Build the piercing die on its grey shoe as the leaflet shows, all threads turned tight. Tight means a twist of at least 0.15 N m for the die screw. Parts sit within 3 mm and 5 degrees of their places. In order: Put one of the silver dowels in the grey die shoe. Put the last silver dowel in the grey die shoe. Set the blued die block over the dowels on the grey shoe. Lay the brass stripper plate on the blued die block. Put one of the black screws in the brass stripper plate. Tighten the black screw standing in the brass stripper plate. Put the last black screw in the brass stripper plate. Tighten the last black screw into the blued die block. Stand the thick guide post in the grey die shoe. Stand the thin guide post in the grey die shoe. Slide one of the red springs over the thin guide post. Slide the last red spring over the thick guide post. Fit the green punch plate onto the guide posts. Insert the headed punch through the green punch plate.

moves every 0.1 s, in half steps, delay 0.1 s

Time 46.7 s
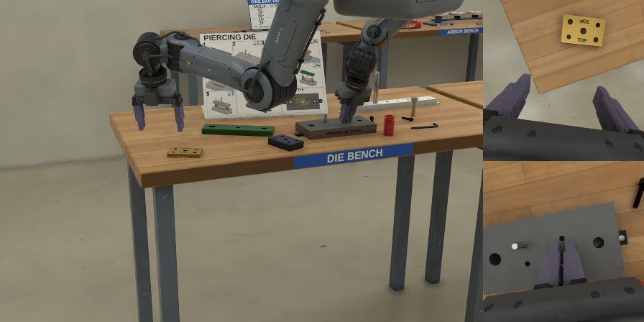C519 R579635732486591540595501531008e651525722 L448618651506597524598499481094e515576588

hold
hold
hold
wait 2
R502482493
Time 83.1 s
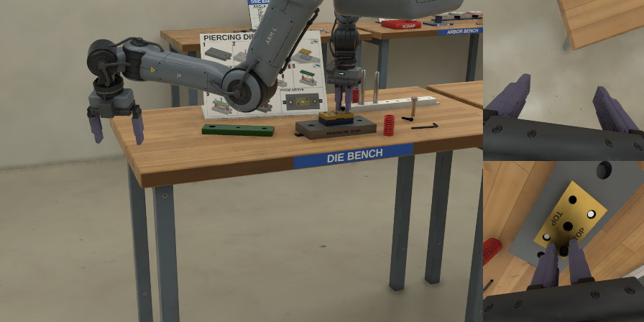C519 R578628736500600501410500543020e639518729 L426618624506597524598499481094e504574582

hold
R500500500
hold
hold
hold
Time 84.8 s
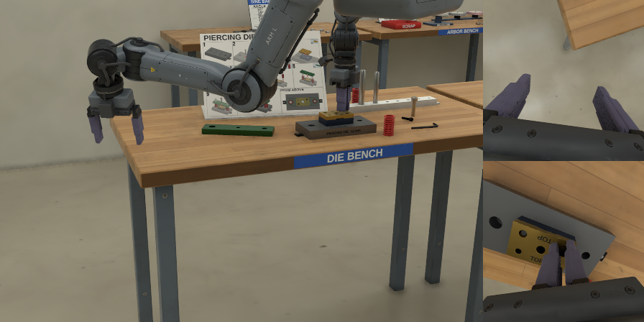C519 R578628736501600500570499572012e640521728 L426618624506597524598499481094e504574582

R501500502500608500500
R501498502502608499500e502500499
R501498502502608499500
R501498502502610499500
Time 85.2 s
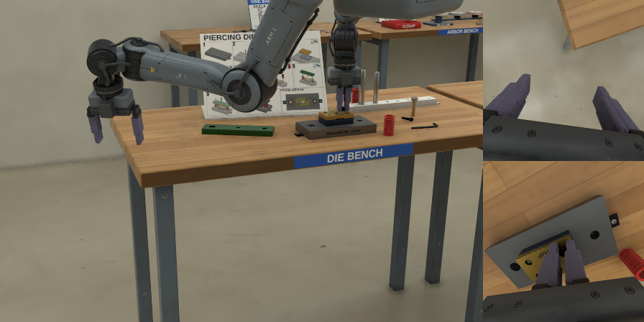C519 R578628736500600500600500497012e641522727 L425618624506597524598499481094e504574582

R503498501502610499500
R503498501500608500500
R503498501500608500500
R503498501502608499500e502500499
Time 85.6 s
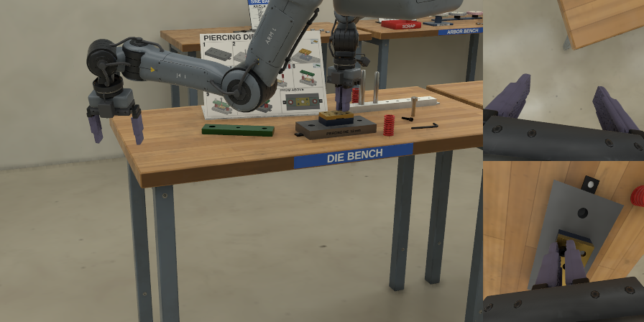C519 R578628736500600500565500424011e642523727 L425618624506597524598499481094e504574582

R503498501502610499500
R503498501500610500500
R503498501500608500500
R503498501502608499500
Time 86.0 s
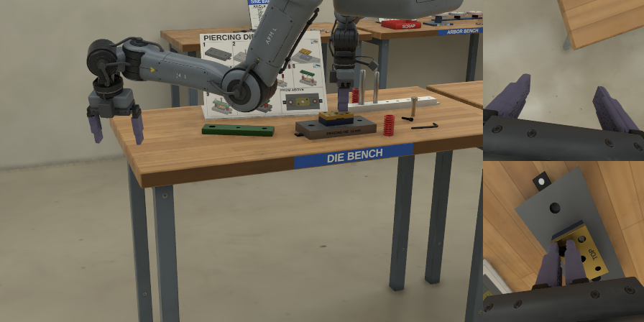C519 R578629736500600500488500401011e642524726 L425618624506597524598499481094e504574582

R502498499500608500500
R502498499500610500500
R502498499500610500500e502500499
R502498499500608500500
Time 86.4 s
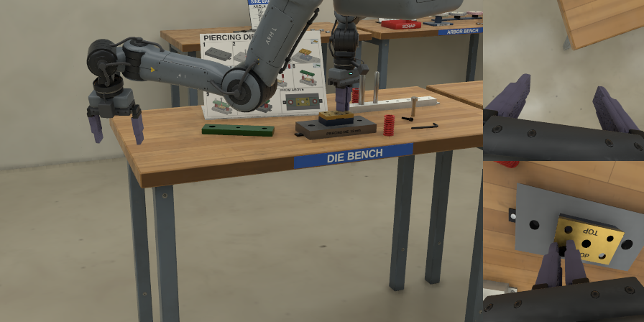C519 R578629736500600500419500442011e643526725 L425618624506597524598499481094e504574582

R502498499500600500510
R502498499500562500508
R502498499500522500500
hold
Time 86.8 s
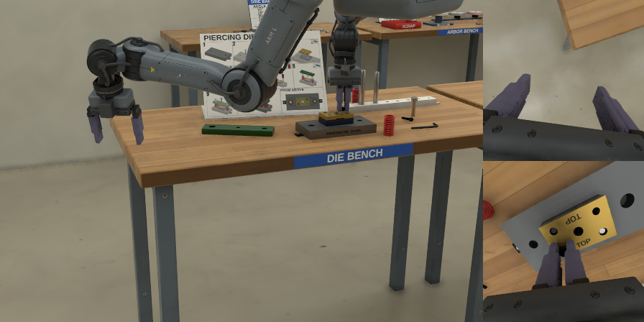C519 R578629736500600500400500497012e643527725 L426618624506597524598499481094e504574582

hold
hold
hold
hold
R500500500500454500500
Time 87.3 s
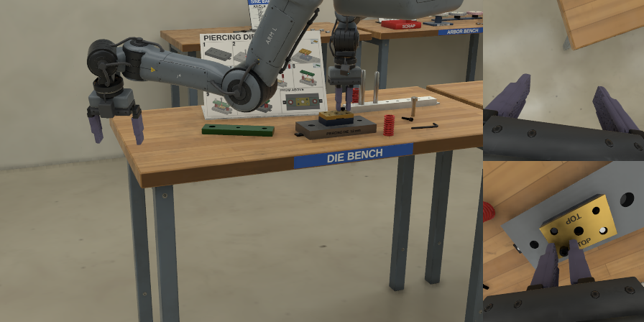C519 R578628736500600500400500497019e643527725 L426618624506597524598499481094e504574582

R500500500500410500500
R500500500500396500500
R500500500500394500500
R500500500500392500500e496490506
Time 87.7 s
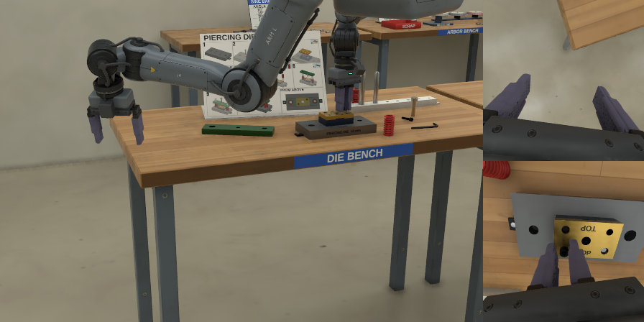C519 R578628736500600500421500438019e643526725 L426618624506597524598499481094e504574582

R500498500500392500500
R498498501500394500500
R500500500500394500500
R500502500500392500500
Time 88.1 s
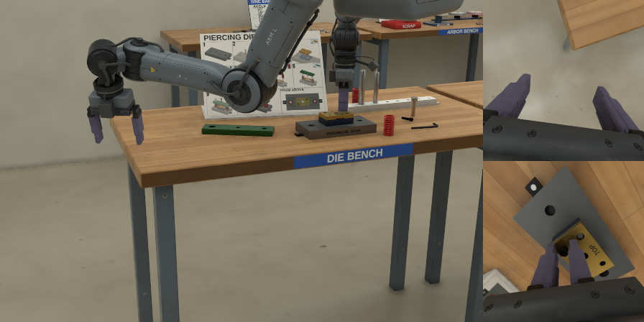C519 R578628736500600500491500400019e643524726 L426618624506597524598499481094e504575582

R500500500500392500500
R500500500500394500500
R500500500500394500500e493490504
R500500500500392500500
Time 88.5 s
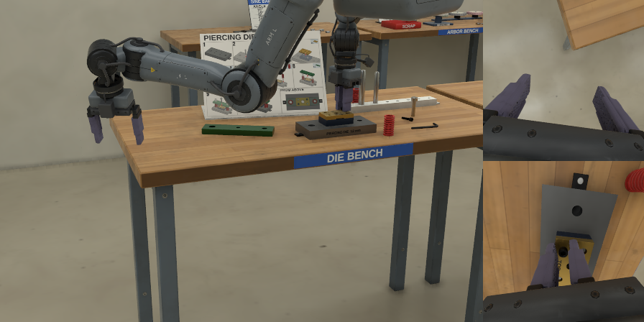C519 R579628736500600500567500425019e642523726 L426618624506597524598499481094e504575582

R498498501500392500500
R500500500500394500500
R500500500500394500500
R500500500500394500500
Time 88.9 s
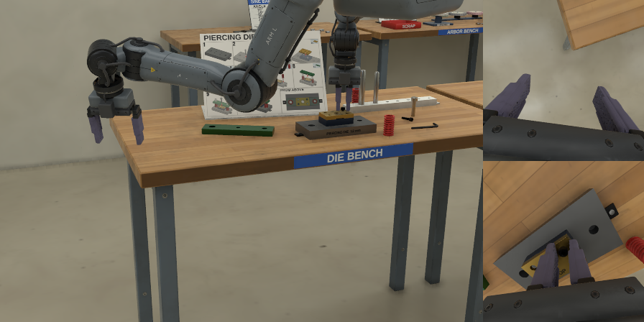C519 R578628736500600500600500497019e641522727 L426618624506597524598499481094e504574582

R500500500500394500500
R500500500500392500500
R500500500500392500500
R500500500500394500500e495492504
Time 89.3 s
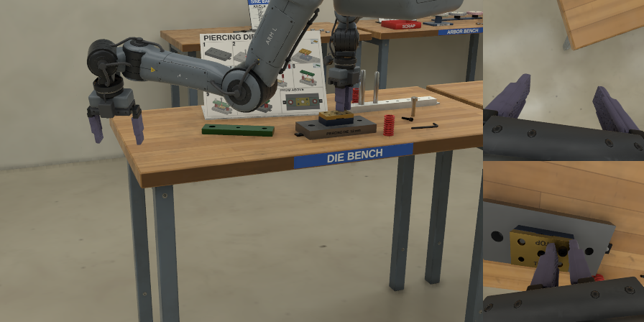C519 R578628736500600500570500571019e641521728 L426618624506597524598499481094e504574582

R500500500500394500500
R500500500500394500500
R502500499500394500500
R500500500500392500500
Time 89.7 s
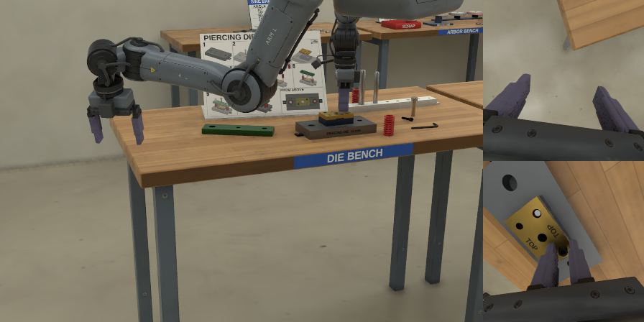C519 R579628736500600500497500600019e640520728 L426618624506597524598499481094e504575582

R498500501500392500500
R499500498500392500500e493490504
R500500500500402500500
R500498500500440500500
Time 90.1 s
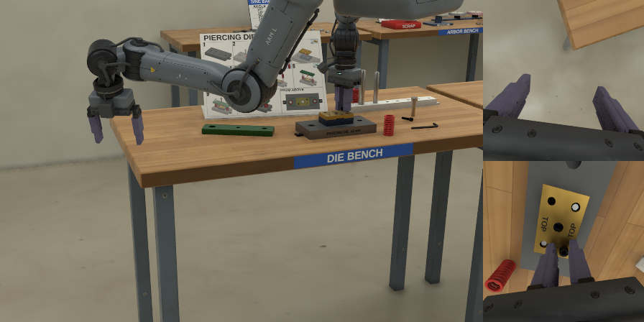C519 R578628736500600500425500567019e640518729 L426618624506597524598499481094e504575582

R502500499499478498500
hold
R498500501500500500480
hold
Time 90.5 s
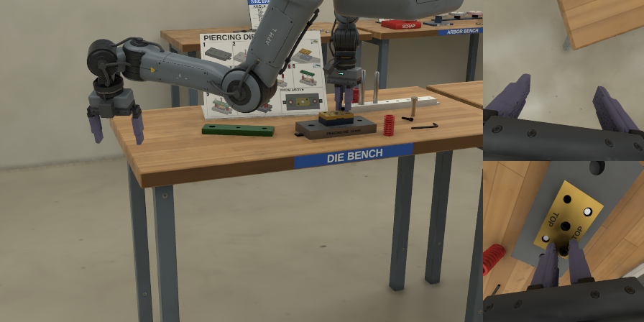C519 R578628736500600500415500552019e639518729 L426618624506597524598499481094e504575582

R500500500
hold
hold
hold
R502500499500508500500
